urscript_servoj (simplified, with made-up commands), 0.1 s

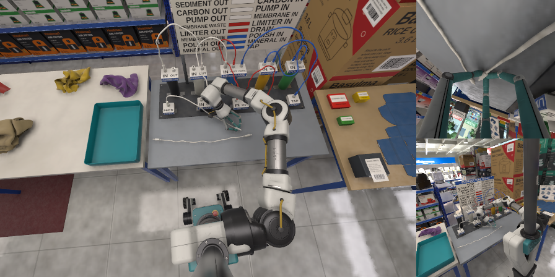R joints 104 22 -122 65 -84 104 -107, 565 -259 771, -36 -53 -77, 82 -57 0, 6, tips 0 -14 199, 3 6 196, -6 5 197. Torso joints 242. Base. Camera 156 -13 1739, 35 -6 -93, -16 -99 0
servoj([1.8087, 0.3913, -2.1316, 1.1284, -1.4612, 1.8074, -1.8741])
rq_move(246)
set_thumb([0.000, -0.014, 0.199])
set_index([0.003, 0.006, 0.196])
set_middle([-0.006, 0.005, 0.197])
set_torso([0.242])
set_base([0.000, 0.000, 0.0000])

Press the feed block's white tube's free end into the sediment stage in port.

servoj([1.8173, 0.3992, -2.1316, 1.1487, -1.4654, 1.8032, -1.8589])
rq_move(240)
set_thumb([0.000, 0.012, 0.188])
set_index([-0.002, -0.015, 0.190])
set_middle([0.006, -0.013, 0.189])
set_base([0.000, 0.000, -0.0001])
